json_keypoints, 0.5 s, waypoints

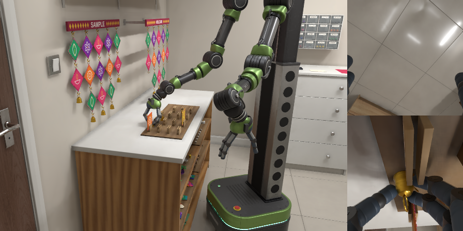R 637 -117 793, 23 43 -87, -88 47 0, 15, tips 0 -19 144, 12 17 146, -12 10 146. L 442 594 900, 0 0 -100, -100 0 0, 126, tips 0 75 145, 12 -74 147, -12 -74 147. Base. Camera 1007 1559 1423, -27 -91 -32, -96 29 1
{"right": {"points": [610.2, -168.8, 897.8, 652.7, -125.6, 792.8, 621.9, -109.2, 792.8], "thumb": [0.0, -18.6, 144.5], "index": [11.5, 16.9, 145.8], "middle": [-11.5, 10.0, 145.7]}, "left": {"points": [442.3, 594.2, 1019.9, 369.1, 594.0, 900.0, 515.2, 594.0, 899.8], "thumb": [0.0, 75.2, 145.4], "index": [11.5, -74.1, 146.5], "middle": [-11.5, -74.1, 146.5]}, "base": [0.0, 0.0, 0.000]}

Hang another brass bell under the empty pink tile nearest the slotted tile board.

{"right": {"points": [609.5, -172.3, 939.7, 645.3, -125.5, 834.6, 627.7, -116.2, 834.7], "thumb": [0.0, -11.8, 142.5], "index": [11.5, 9.9, 143.8], "middle": [-11.5, 5.5, 144.1]}, "left": {"points": [442.3, 593.9, 1020.0, 369.0, 593.9, 900.1, 515.1, 593.9, 899.9]}, "base": [0.0, 0.1, 0.000]}
